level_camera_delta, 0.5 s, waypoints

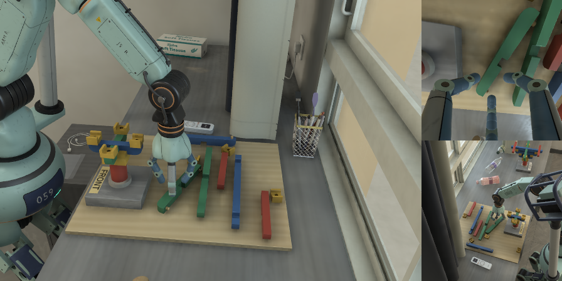R -76 601 737, 0 100 0, 90 0 -44, 49, tips 0 -32 147, 28 16 147, -28 16 147. Base. Camera 1466, 2 54 84, 100 -3 0

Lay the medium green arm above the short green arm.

R503539501499500499501t500499500i500500500m500500500
